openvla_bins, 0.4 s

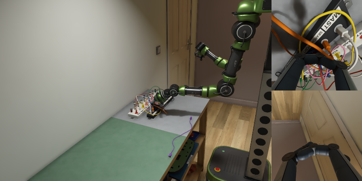R 646 -351 2178, -11 16 98, -98 -21 -7, 0, tips 0 -18 146, 12 -22 97, -12 20 146. L 158 131 1679, -23 65 72, -97 -18 -15, 0, tips 0 8 145, 12 21 97, -12 -11 144. Base. Camera 1624, -7 -92 -39

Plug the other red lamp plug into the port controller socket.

128 128 128 128 128 128 1 128 128 128 128 128 128 128 128 128 128 132 130 128 128 128 0 128 128 128 128 128 128 128 128 128 128 128 128
